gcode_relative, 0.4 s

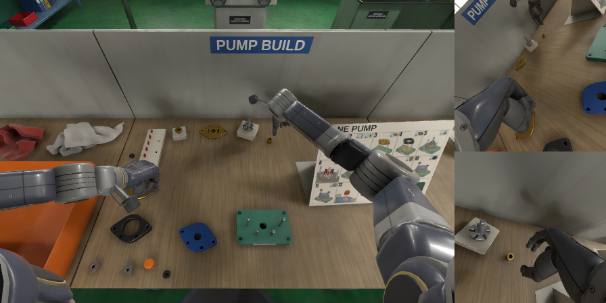R 672 -201 107, -2 0 -100, 88 -48 -2, 40, tips 15 20 124, 24 75 125, 6 74 125, -10 40 66, -21 39 60. L 382 220 153, 0 -1 -100, -86 50 0, 0, tips 21 -44 81, 17 -48 125, 6 -44 75, -10 -40 66, -22 -39 60. Base. Head 0 53. Camera 108 1 706, 60 0 -80, 0 -100 0

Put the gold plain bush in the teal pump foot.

T1 G91 G1 X3.9 Y11.3 Z-28.1 A0.0 B-0.9 C-1.1 S40.1
T2 G91 G1 X0.2 Y0.6 Z-0.7
